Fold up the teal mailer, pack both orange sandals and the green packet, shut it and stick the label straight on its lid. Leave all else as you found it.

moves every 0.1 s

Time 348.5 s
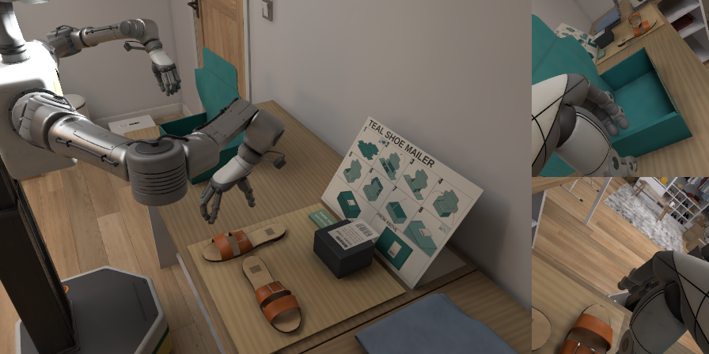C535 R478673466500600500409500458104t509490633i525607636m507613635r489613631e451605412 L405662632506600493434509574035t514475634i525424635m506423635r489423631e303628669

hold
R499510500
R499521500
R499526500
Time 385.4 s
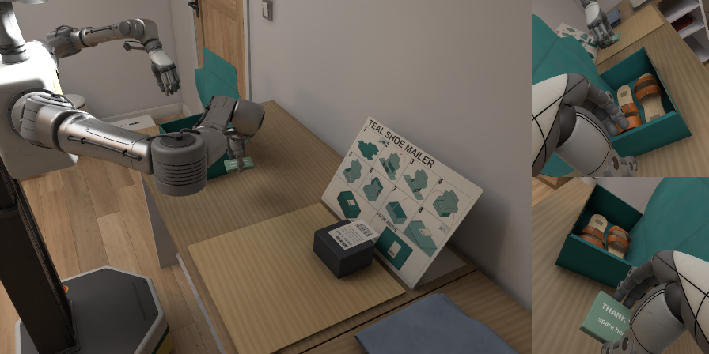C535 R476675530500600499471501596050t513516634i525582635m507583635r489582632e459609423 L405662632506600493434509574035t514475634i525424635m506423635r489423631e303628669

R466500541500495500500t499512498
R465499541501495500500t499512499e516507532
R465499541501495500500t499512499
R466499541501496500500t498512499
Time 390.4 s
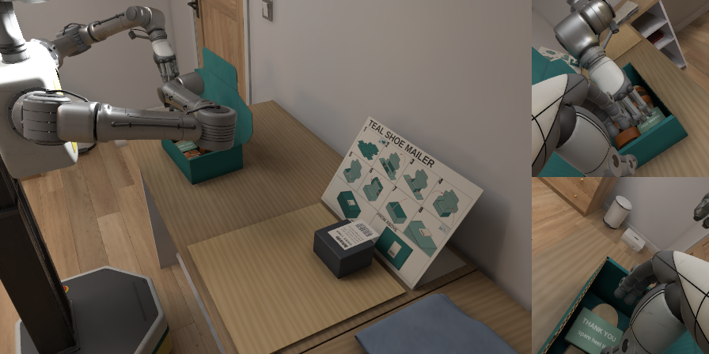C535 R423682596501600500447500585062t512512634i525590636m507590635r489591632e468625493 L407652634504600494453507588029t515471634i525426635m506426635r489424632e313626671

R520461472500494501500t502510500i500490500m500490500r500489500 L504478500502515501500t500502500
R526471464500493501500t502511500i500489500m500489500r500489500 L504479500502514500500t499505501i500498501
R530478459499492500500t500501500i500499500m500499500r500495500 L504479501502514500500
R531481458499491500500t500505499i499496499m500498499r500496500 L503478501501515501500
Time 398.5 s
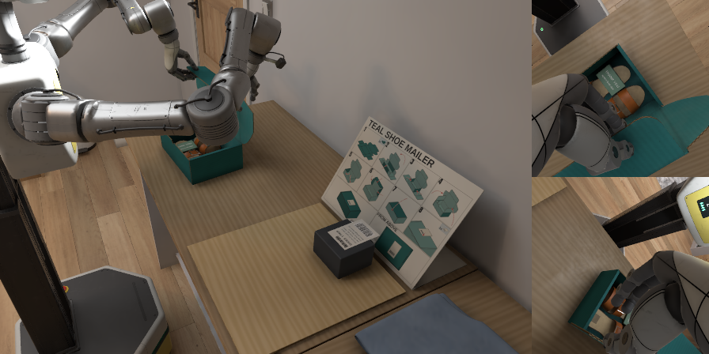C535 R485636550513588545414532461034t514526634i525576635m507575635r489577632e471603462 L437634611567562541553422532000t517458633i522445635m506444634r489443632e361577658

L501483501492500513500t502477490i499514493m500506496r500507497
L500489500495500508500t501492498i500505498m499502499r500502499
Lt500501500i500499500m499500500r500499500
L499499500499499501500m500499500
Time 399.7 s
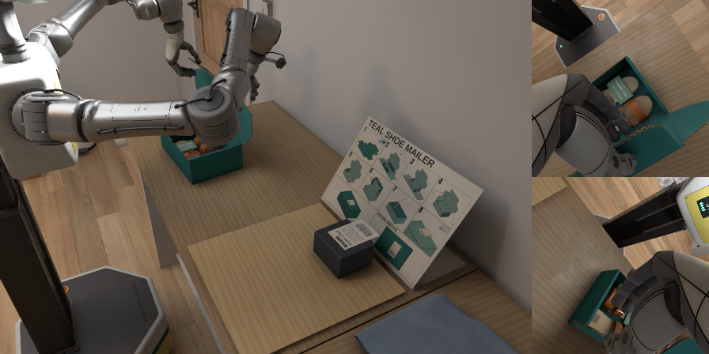C535 R485636550513588545414532461034t514526634i525576635m507575635r489577632e471603462 L438631611560571537560429537024t515473634i524432635m506432635r489431631e361574657

L498497499t499504500i501496500m501496500r500497500
L492487496t499507500i500493500m501493500r500494500
L484476495499500501500i500493500m500493500r500494500e490485498
L476473504t500501500
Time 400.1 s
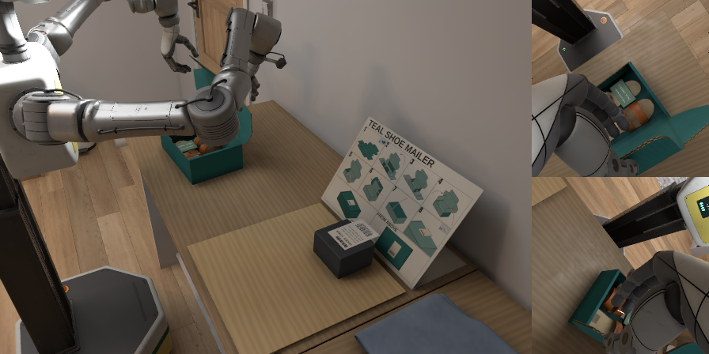C535 R485636550512588545414532461034t514526634i525576635m507575635r489577632e471603462 L433624610560571536561430537038t514479634i525425635m506425635r489425631e359571657

L470477518t500497501r500498500
L469486531t501496501
L471495540
L473499543499500501500
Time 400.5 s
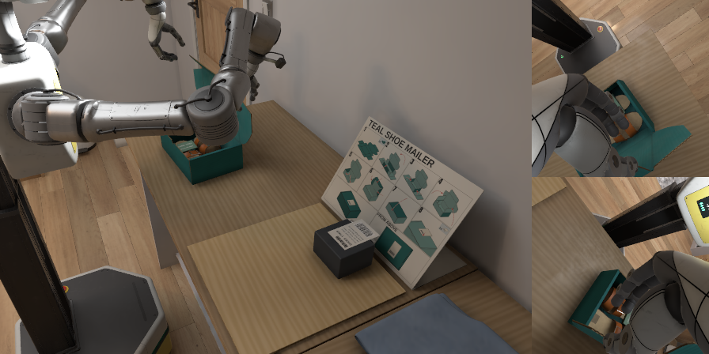C535 R485636550513588545414532461034t514526634i525576635m507575635r489577632e471603462 L421619624560572536561430538035t514475635i525424635m506424635r489424631e341570662

L475501542498500502500e458507509
L484504538493500503500
L494509532488501505500
L504512525485502506500
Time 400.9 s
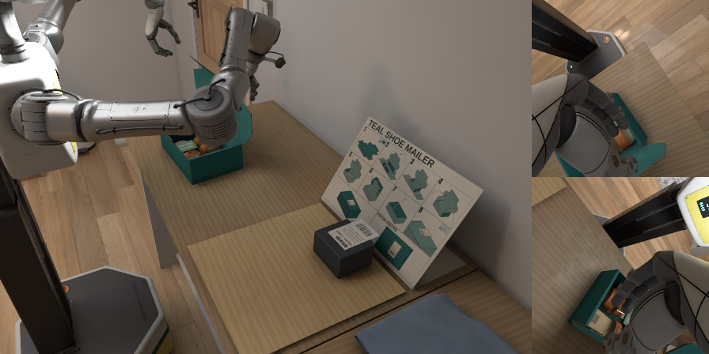C535 R484636550513588545414532461034t514526634i525576635m507575635r489577632e471603462 L416623639556579524565440546035t514475635i525424635m506424635r489424631e326574665

L509513519484502506500
L511513515484501505500
L511513514485501505500
L511514514485502505500
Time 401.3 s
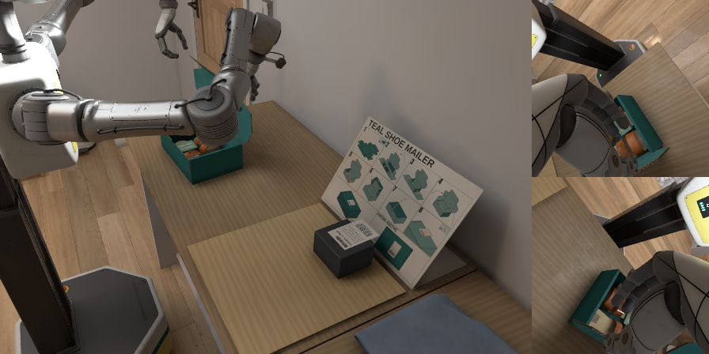C535 R485636550513588545414532461034t514526634i525576635m507575635r489577632e471603462 L420629646550587502571458556035t514475635i525424635m506424635r489424631e329579667

L512515513485502505500
L511515508490501504500
L508514502496500502500e515506500
L504508499
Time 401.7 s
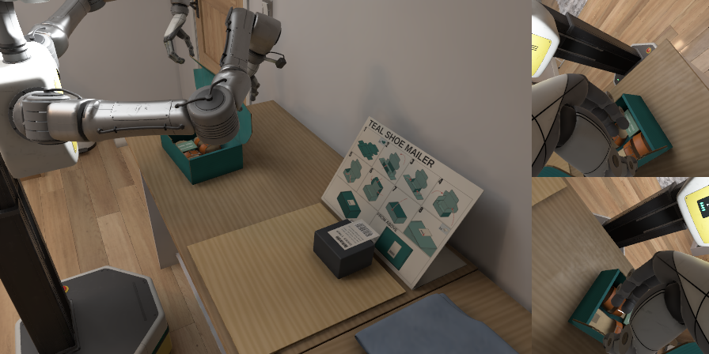C535 R485636551513588545414532461034t514526634i525576635m507575635r489577632e471603462 L425636649545589490574469560035t514475635i525424635m506424635r489424631e336583667

hold
L499499498500500500500
hold
hold
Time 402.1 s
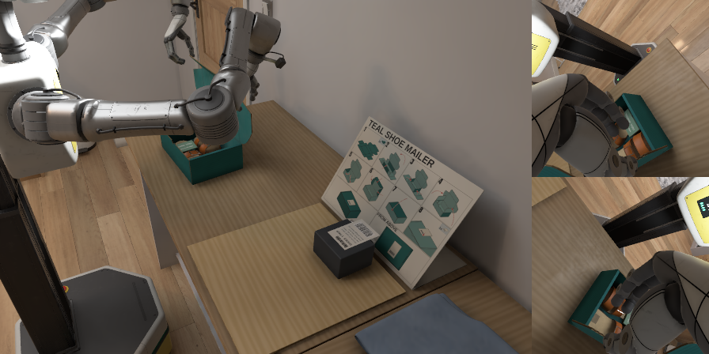C535 R485636550513588545414532461034t514526634i525576635m507575635r489577632e471603462 L425636649545589490574469560035t514475635i525424635m506424635r489424631e337583667

hold
L499498499
R499501500 L499500498
R499505501500501500500 L501505498
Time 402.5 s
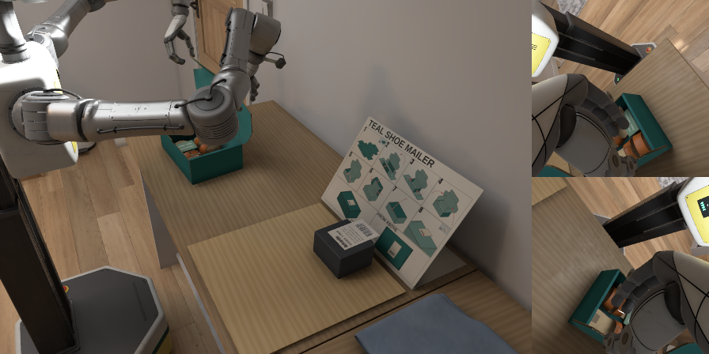C535 R485636551513588545414532461034t514526634i525576635m507575635r489577632e471603462 L425636648545589490574469560035t514475635i525424635m506424635r489424631e337583667

R499510504500502501500 L504510498
R500513506500502501500 L506513497500499499500
R500515506500502500500 L506514496
R500514506 L505514497
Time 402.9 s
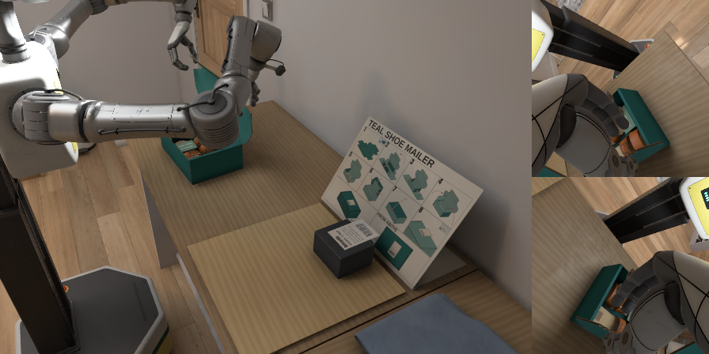C535 R485642553513589545412531463034t514526634i525576635m507575635r489577632e471606464 L427642648546588490573469561035t514475635i525424635m506424635r489424631e339586668

R500513505500501500500 L506513497
R501513505 L506513497
R501513506 L506512497
R501512506 L506511498
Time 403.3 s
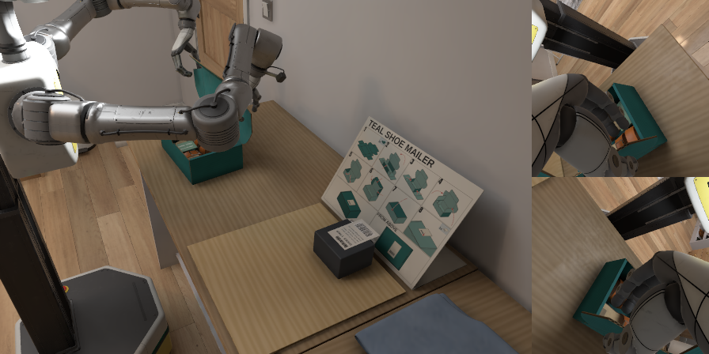C535 R486648556513589544412531464034t514526634i525576635m507575635r489577632e471610467 L431648647546588490573469561035t514475635i525424635m506424635r489424631e342589668

R501510504 L505510498e510502498
R500507502 L503507498e509501498
R500503501 L501503498e507502499
Le505503500
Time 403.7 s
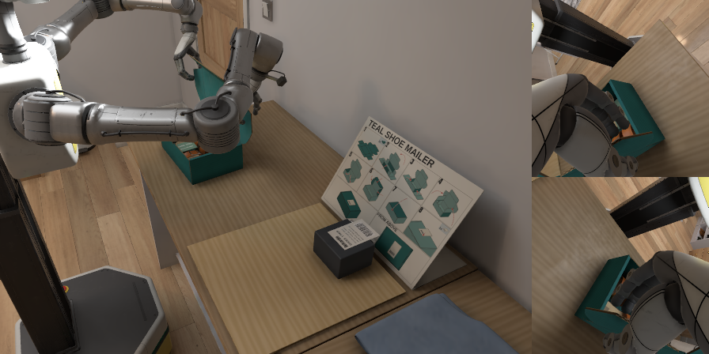C535 R486651558513589544412531464034t514526634i525576635m507575635r489577632e472612468 L432651647546588490573469561035t514475635i525424635m506424635r489424631e344589668

hold
hold
R499500498t501504500i500497500m500498501r500496500 Lt501495500i500502501m500504500r500503500
Rt501505500i500496500m500496501r500494500 Lt501494500i500503501m500505500r500505500
Rt501505500i500496500m500496500r500494500 Lt501494500i500504500m500505500
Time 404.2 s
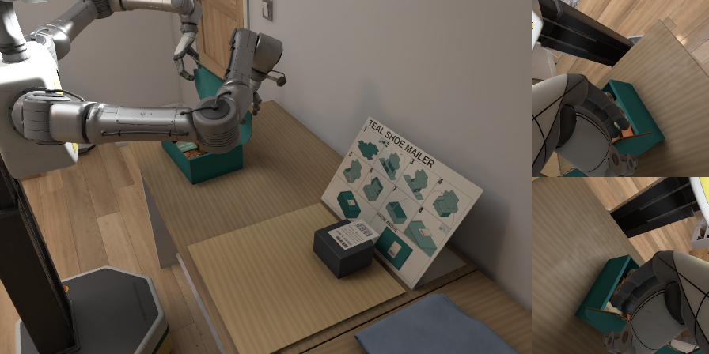C535 R486651558513589544412531464029t515529634i525573635m507574636r489573632e472612468 L432651647546588490573469561029t515471635i525425636m506427635r489426631e344589668

Rt501505500i500496500m500494500r500494500 Lt501495500i500506500m500505500r500505500
Ri500496500m500494500r500494500 Lt501495500i500506500m500505500r500505500
Rt501504500i500495500r500494500 Lt501495500i500505500m500505500r500505500
Rt501504500i500495500m500494500r500494499 Lt501495500i500506500m500505500r500505500
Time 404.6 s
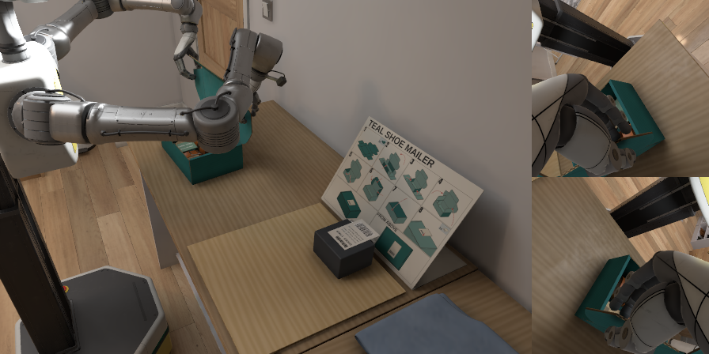C535 R486651558513589544412531464018t516534634i525568635m507567636r489566632e472612468 L432651647546588490573469561016t516465635i525432636m506433635r489432631e344589668

Rt501504500i500495500m500494500r500494499 Lt501495500i500506500m500505500r500505500
Rt501504500i500495500m500494500r500494500 Lt501495500i500506500m500505500r500505500
Rt501504500i500495500m500494500 Lt501495500i500506500m500505500r500505500
Rt501504500i500495500m500494500r500495500 Lt501495500i500506500m500505500r500505500
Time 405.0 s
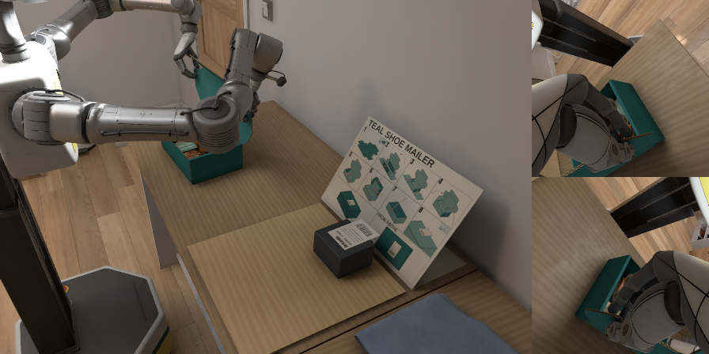C535 R486651558513589544412531464006t517539634i525562635m507560636r489559632e472612468 L432651647546588490573469561004t517459635i525439636m506439636r489439631e344589668

Rt501504500i500495500m500495499 Li500506500m500506500r500505500
Rt500499500i500495500m500499499 Lt501492497i499505498m500502498r500506500
Rt501507498i499497499m499496498 Lt502479491i498511494m500505496
Rt502520492i498491495m499493496r500497499 Lt504466483i497516491m500508494r500505498
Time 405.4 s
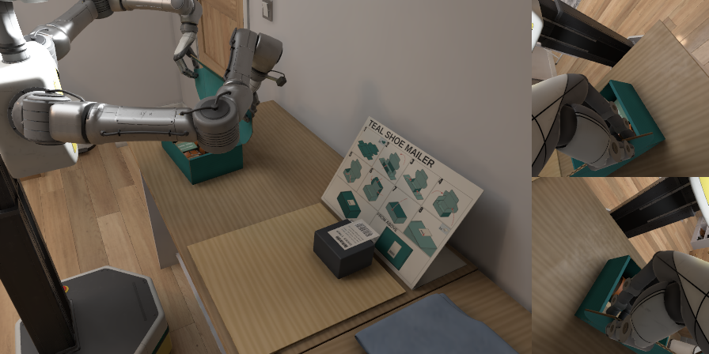C535 R486651558513589544412531464002t517539635i525557636m507558636r489557632e472612468 L432651647546588490573469561000t517458634i525442636m506441635r489443632e344590668

Rt504533485i497486492m499490495r500496498 Lt504465482i496519490m500509495r500506497
R497499499499503502500t504534484i497484492m499489495r500495498 L498498497499496502500t504467483i496519491
R493498499498509505500t504532484r500495498 L496498493497490504500t504467483
R490498498498514508500t503531485m499489495 L495498490495486506500t504468483m499508496
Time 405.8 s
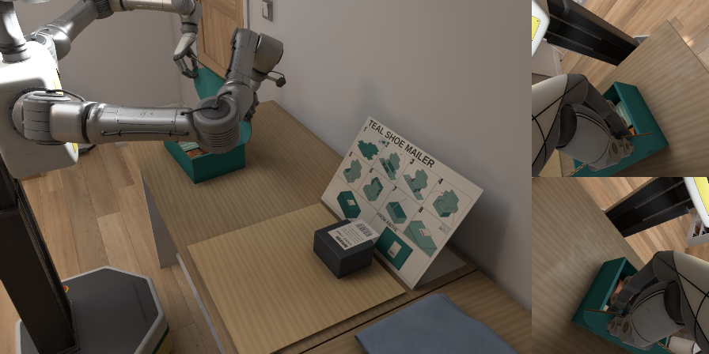C535 R485651558513590542409527469000t517542634i526556634m506557635r489555631e472612468 L431652646543590491570473566000t518456634i520442635m507442634r489444631e344590668

R488498499498515509500t503531484r500495498 L494498489494485507500t504468484
R488498500497514509500t503531484 L495498489493485507500t503468484
R487498500497514509500t503531484 L495498489493485506500t503469484i502519491
R487498500498515509500t503531485i495483492e500500497 L495498489493485506500t503469484
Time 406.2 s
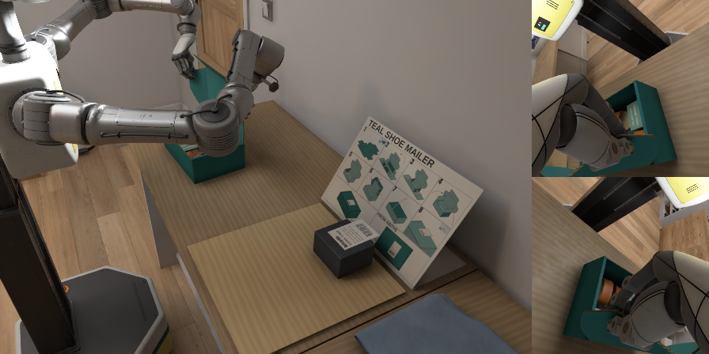C535 R481651557509593535402514489000t517543633i526557635m505556635r489554631e471613466 L429651642536593492555486582000t518456634i521442635m507442634r489445631e342590668

R488498499498515509500t503531485 L495498489493485507500t503469484i500519491
R488498499498515509500t503530485 L494498488493485507500t503468484i494515493e498499500
R488499499497514510500t503530485 L494498488493485507500t503467483m499506497e497498500
R489499499497514510500t502530485 L494499490493485507500t503468484i496516493e496501501
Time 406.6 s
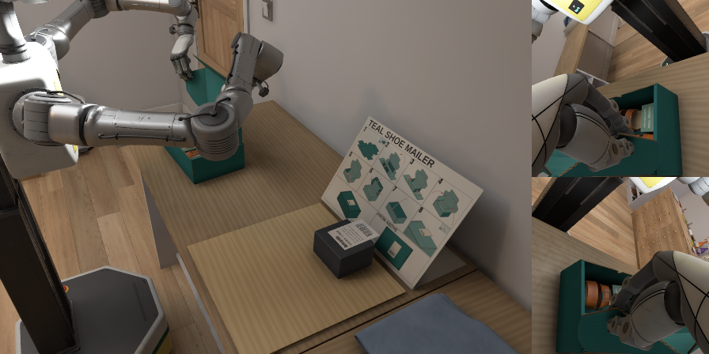C535 R476651557504595530401500510000t517543633i526557635m505556635r489555631e471613462 L426651638528595489536500593000t517456634i526443635m506443634r489444631e339589668

R490499499497515509500t502530485 L494499491493485507500t503468484e495501501
R490499500499515509500t502530485 L496499490492485505500t503468484
R490500502502516509500t502530485 L498499489491484502500t503468484i497517492r500507497
R490500503504517509500t502530485 L500500489490483500500t503468484
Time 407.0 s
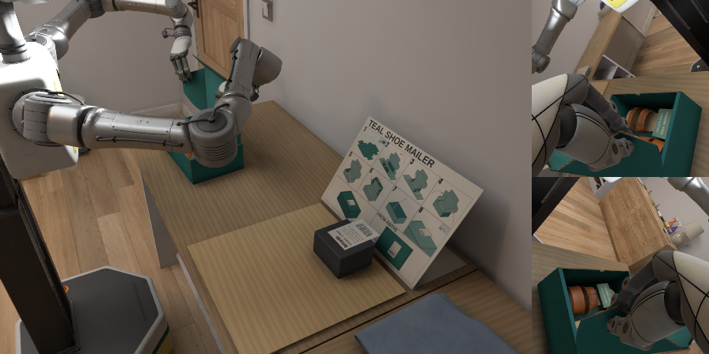C535 R472651558497596529406488532000t517543633i526556635m505556635r489556631e470615457 L425651633525596484514513598000t518456634i525443635m506442634r489443632e335589669

R491501504505517509500t502530485r500494497 L500500489490483500500t502469485
R491501505505517509500t502530485 L501500489490483500500t502468484i495516492r501508496
R491501506505517509500t501529486i495483491e496506484 L502501489490483500500t502468484
R491501506506517509500t501529486 L502501489489483499500t502469484
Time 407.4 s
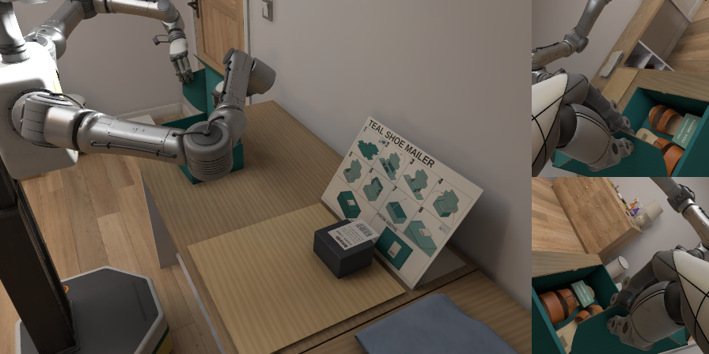C535 R468651560494593536419474553000t517543633i527557635m505556636r489556631e469618449 L426651629530593477490527596000t518455633i525443635m506442635r489442632e328591670

R491502505506516509500t501529486 L501501489490483499500t502470485i496517492m500508496e484508502
R490502505505516509500t501530485i492483491 L501501489490483499500t502470485i496518491e482515503
R489502506505517509500t501530485 L501501489489483499500t502471485e482518503
R489502506506517509500t501530486 L501501490489483499500t502471485e483516502
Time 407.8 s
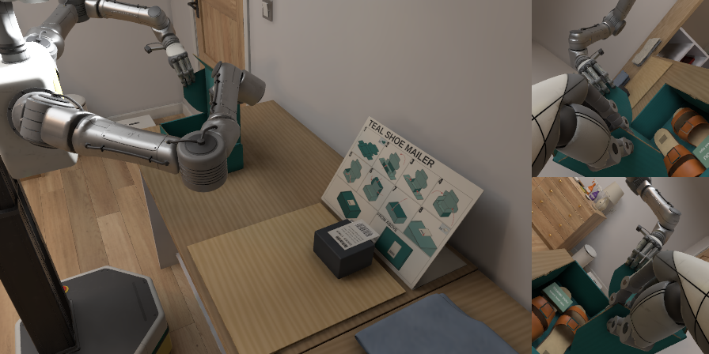C535 R465651563493590544436462567000t517543633i528556635m505556636r489557632e466619441 L427651624536589473470539587000t518455633i524442635m506441635r489441632e319595671

R490502505506516509500t501529486m501489494 L501501489489483500500t502471486e484513501
R488506501507512504500t501529487 L496504488493487496500t502470486r500511495e484512500
R483512493508505495500t501529486m500490494 L487510488501495490500t502470486i497518492e478515500
R480517487509500489500t501529487m498491495r500491496 L480515488506500486500t502470486e476516499
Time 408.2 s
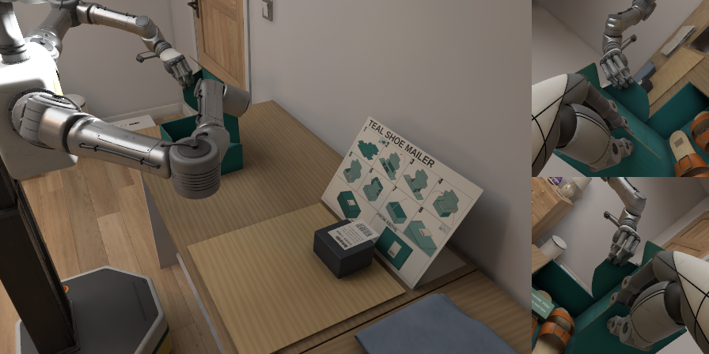C535 R459653564499584554452452573000t517543633i527557635m508557636r489558632e463618433 L425653619548584474457548576000t518456633i523442635m506441635r490439632e311599671

R479519486510498487500t501529487 L478518488508502485500t502470486e476516498
R480522486511497489500t501528486i494481490m499489494 L479521488504503486500t502470485e477526498
R481526487512495495500t501529487 L480525489498504487500t502469485
R482530488513494499500t501529487r500490495 L481528491495506488500t501469485e477557496
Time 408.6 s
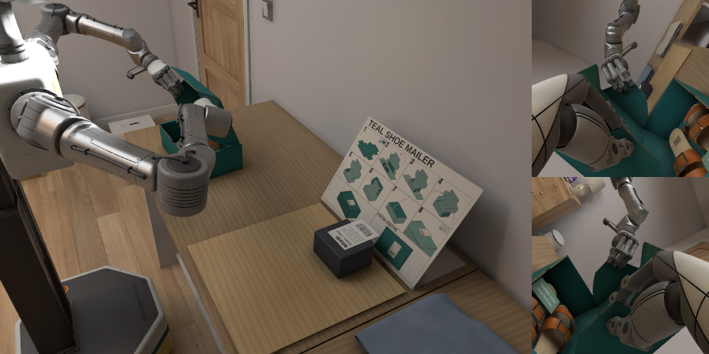C535 R452660559510574567441450563000t517543633i528557635m506557636r489559632e458624424 L417661615564574478471550581000t517457634i521442635m506441635r490439632e300608670

R483534489512493499500t500529487i493481490 L483532492496507488500t501469485e476568492
R486536490510494497500t501529487i492480490 L485534493498506489500t501469485i500519491e478569487
R489536493507495495500t501529487 L488534495501504491500t501469485i500520491e481558485
R493531495504497496500t501530486i496480491r501489495 L492528497502503494500t501468485e486546486
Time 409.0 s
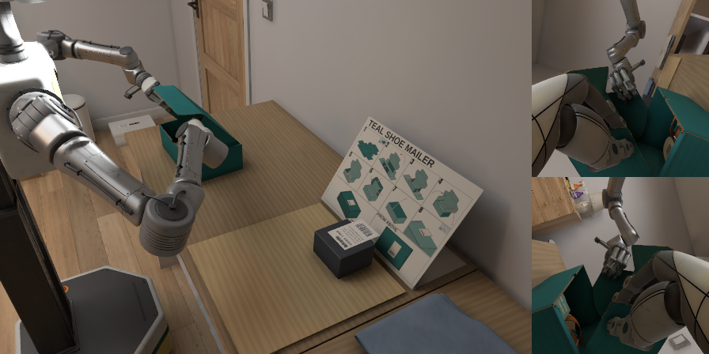C535 R446671555509563577433447552000t517542633i525558635m506557636r488560632e449645418 L411672612572564473485553583000t517457634i521441635m506441635r490439632e291633665

R498519497503498498500t500530486i496480491r501490495 L496517499500502497500t501468485e492532489
R501506500499499502500t500530486 L500502501499500501500t501468484r499511495e499509497
R504490503493500506500t500530486i493479490r500491496 L504486503498499508500t501467484m500508496
R507479504488502508500t500530486 L507476504498498513500t501467484
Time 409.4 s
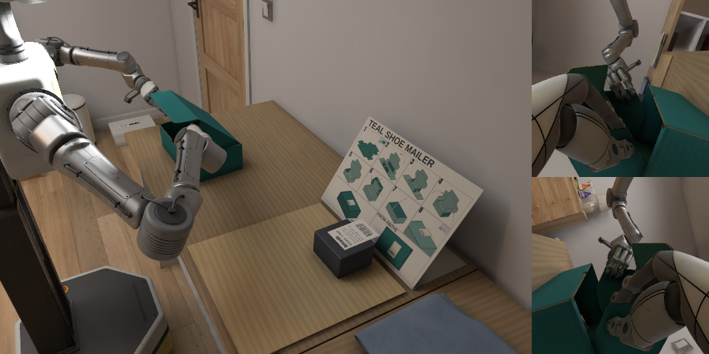C535 R446674554511564576431450552000t517542633i526559635m506557636r489560631e449643418 L411675612572564475485550586000t517458634i520441635m506442635r489439632e290634665

R508476506486503507500t500529486i495479490e525449514 L509474505500497515500t501468484
R506481505489503504500t500529486e518459512 L507478504501497512500t500468484m499508496
R503490503494501502500t500529486i496481491e509481509 L503487502500498506500t500468485r500510495
R500497500t500529487 Lt500469485
